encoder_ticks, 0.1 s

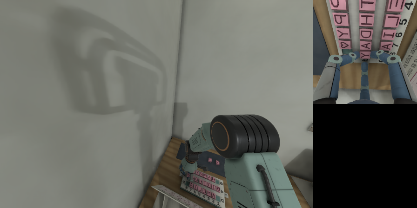R joints 3 33 108 0 30 -125, 459 -26 33, 1 -1 -100, -53 85 -1, 27, tips 0 -22 147, 20 11 146, -17 9 146. Torso joints 261. Base. Camera 65 203 742, 90 -7 -44, -7 -100 0
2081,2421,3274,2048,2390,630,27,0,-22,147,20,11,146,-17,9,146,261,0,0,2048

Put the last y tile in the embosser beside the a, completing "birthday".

2081,2421,3274,2048,2390,630,26,0,-23,147,20,10,146,-17,9,146,261,0,0,2048
